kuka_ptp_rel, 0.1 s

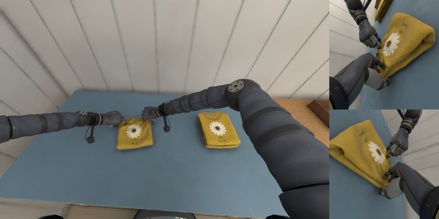R joints 87 3 -134 67 21 9 50, 586 102 19, 36 16 -92, -7 99 15, 17, tips 15 25 125, 15 71 125, 7 43 74, -10 41 66, -22 39 60. L joints 82 58 -122 89 -17 15 62, 557 264 19, 39 -4 -92, -24 96 -15, 18, tips 15 -24 124, 15 -70 125, 6 -43 74, -10 -40 66, -22 -39 60. Torso joints 719. Base. Head 0 48. Camera 129 0 628, 67 0 -74, 0 -100 0

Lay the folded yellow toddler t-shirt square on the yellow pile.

R: PTP_REL {A1 0.14, A2 -0.26, A3 -0.31, A4 -0.14, A5 0.05, A6 0.07, A7 0.22}
R: GRIP(11.3)
R: SET_thumb({thumb_x 0.1, thumb_y 1.0, thumb_z 0.1})
L: PTP_REL {A1 -0.05, A2 -0.03, A3 0.05, A4 -0.06, A5 -0.04, A6 0.03, A7 0.04}
L: GRIP(13.4)
L: SET_index({index_x 0.0, index_y 1.4, index_z 0.4})
